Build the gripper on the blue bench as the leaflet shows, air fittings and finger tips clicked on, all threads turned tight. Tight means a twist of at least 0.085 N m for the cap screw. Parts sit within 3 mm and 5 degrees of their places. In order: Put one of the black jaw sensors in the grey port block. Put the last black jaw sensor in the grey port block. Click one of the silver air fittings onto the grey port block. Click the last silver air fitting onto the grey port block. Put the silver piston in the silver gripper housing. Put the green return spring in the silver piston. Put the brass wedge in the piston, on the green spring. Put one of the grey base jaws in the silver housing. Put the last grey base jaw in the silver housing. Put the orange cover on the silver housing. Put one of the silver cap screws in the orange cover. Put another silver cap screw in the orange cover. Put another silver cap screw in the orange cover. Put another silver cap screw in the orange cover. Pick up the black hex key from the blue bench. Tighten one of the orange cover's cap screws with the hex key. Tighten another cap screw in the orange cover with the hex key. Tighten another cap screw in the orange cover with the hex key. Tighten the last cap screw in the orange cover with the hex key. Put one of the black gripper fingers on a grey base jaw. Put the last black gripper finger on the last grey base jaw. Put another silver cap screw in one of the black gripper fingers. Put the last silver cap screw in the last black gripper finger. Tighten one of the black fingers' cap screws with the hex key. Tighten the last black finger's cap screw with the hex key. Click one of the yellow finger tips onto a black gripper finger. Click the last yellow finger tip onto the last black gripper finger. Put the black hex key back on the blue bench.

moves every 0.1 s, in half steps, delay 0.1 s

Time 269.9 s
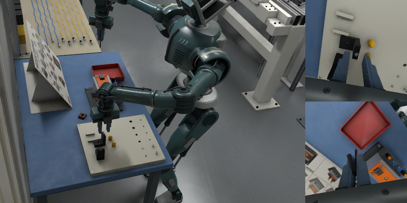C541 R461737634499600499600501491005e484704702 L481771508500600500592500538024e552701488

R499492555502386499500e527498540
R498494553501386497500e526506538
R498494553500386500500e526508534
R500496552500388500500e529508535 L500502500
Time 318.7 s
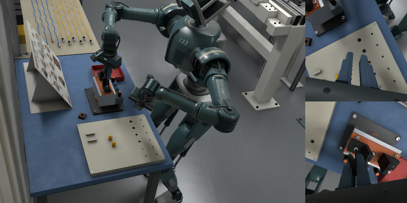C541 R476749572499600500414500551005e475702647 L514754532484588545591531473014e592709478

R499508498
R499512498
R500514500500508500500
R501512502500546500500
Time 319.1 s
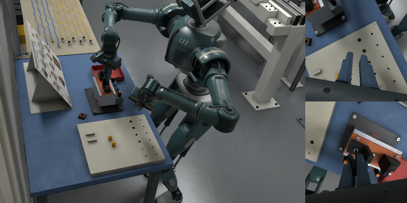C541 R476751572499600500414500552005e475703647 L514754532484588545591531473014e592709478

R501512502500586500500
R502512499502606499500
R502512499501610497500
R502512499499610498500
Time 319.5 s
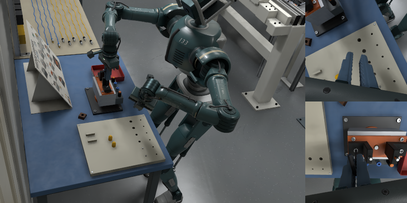C541 R476751572498600500453500589005e475702647 L514754532484588545591531473014e592709478

R502512499499610498500
R502512499499610498500
R502512499499610498500
R501512497499610498500e501492502
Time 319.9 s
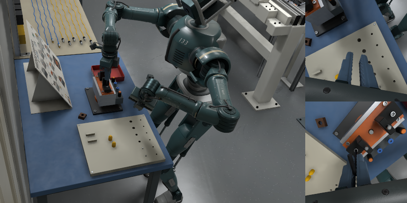C541 R476751572498600500534501594005e475701647 L514754532484588545591531473014e592709478

R501512497499610498500
R501512497500610500500
R501512497500610500500
R499512498499612498500
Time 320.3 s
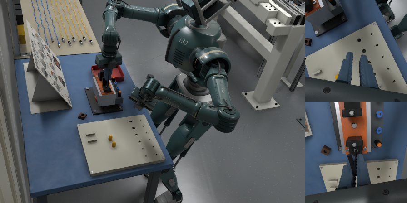C541 R476751572499600500592501539005e476699647 L514754532484588545591531473014e592709478

R499512498497610499500
R499512498500610500500
R499506498500610500500
R499504498500610500500
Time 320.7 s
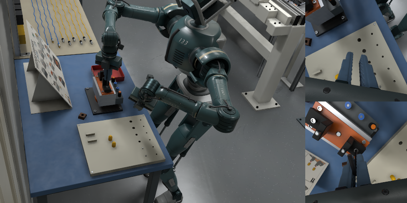C541 R476752572499600500591501458005e476697647 L514754532484588545591531473014e592709478

R499504498500610500500
R499504498500610500500
R499504498500610500500
R499504498500610500500
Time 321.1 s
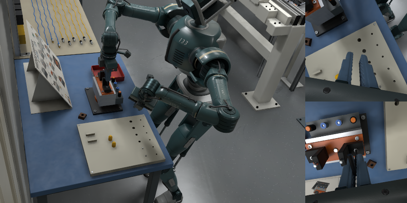C541 R476752572499600500530500405005e476696647 L514754532484588545591531473014e592709478

R499504498500608500500
R499504498500610500500
R500504500500610500500
R500504500500610500500e504482500
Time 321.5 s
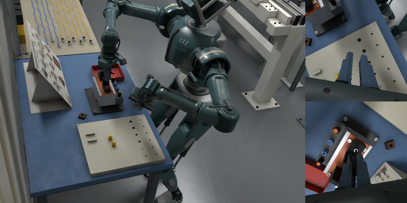C541 R476752572499600500449499414005e477693647 L514754532484588545591531473014e592709478

R500504500500602500500
R499504498500564500500
hold
hold
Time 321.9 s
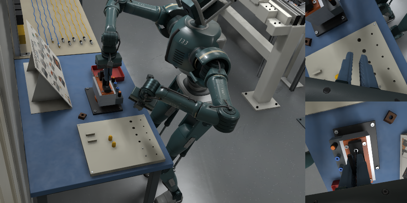C541 R476752572499600499406499465005e477690647 L514754532484588545591531473014e592709478

hold
R500494500500482500500
R500484500500458500500
R500486500498426501500
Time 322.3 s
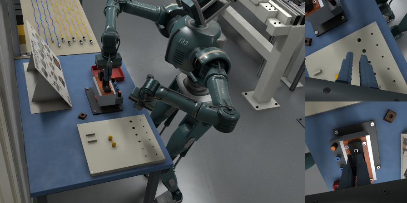C541 R476751572499600500408499461005e477690647 L514754532484588545591531473014e592709478

R500494500498400501500
R500500500500388500500
R499500498500388500500
R501500497500388500500
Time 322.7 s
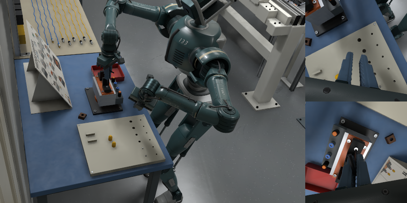C541 R476749572499600499454499411005e477692647 L514754532484588545591531473014e592709478

R500500500499386503500
R500500500498386501500
R501500502500386500500
R500500500500386500500
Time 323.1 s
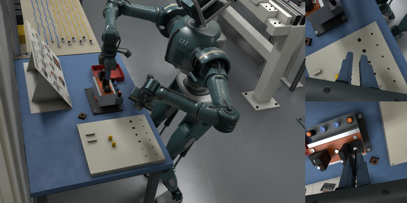C541 R476749571499600499537500407005e476695647 L514754532484588545591531473014e592709478

R500500500500386500500e499504503
R500500500500386500500
R500500500500386500500
R500502500500384500500
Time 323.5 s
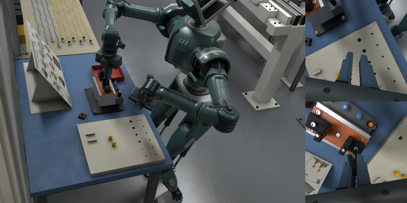C541 R476749571499600500595501469005e476697647 L514754532484588545591531473014e592709478

R500500500498386501500
R501500502500386500500
R501500502500386500500
R500500500500384500500
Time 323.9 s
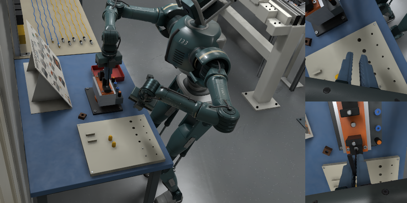C541 R476750572499600500585501553005e475699647 L514754532484588545591531473014e592709478

R500500500500386500500
R500500500500386500500
R500500500500386500500
R498500501500386500500e500500500
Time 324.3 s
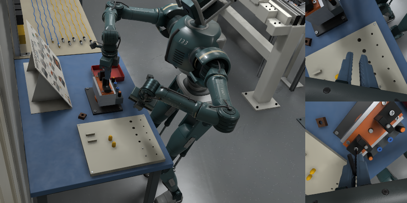C541 R476750572499600500514501599005e475701647 L514754532484588545591531473014e592709478

R498500501500384500500
R500500500500386500500
R500500500500394500500
R499500498500434500500
